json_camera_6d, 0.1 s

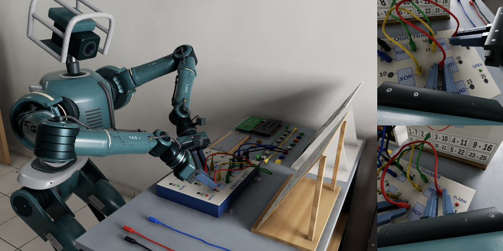R 68 172 1036, 74 59 32, 14 34 -93, 11. L 47 142 1127, 38 86 -35, -87 20 -46, 11. Base. Camera 600, 0 -93 -36
{"right": {"position": [0.068, 0.172, 1.036], "rotation": [0.655, -0.736, -0.171, 0.137, 0.338, -0.931], "gripper": 0.011}, "left": {"position": [0.047, 0.142, 1.127], "rotation": [0.325, -0.476, -0.817, -0.866, 0.196, -0.459], "gripper": 0.011}, "base": [0.000, 0.000, 0.000]}

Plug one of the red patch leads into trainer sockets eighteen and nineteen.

{"right": {"position": [0.069, 0.188, 1.041], "rotation": [0.669, -0.724, -0.170, 0.137, 0.344, -0.929], "gripper": 0.000}, "left": {"position": [0.047, 0.158, 1.133], "rotation": [0.336, -0.462, -0.821, -0.867, 0.189, -0.461], "gripper": 0.000}, "base": [0.000, 0.000, 0.000]}
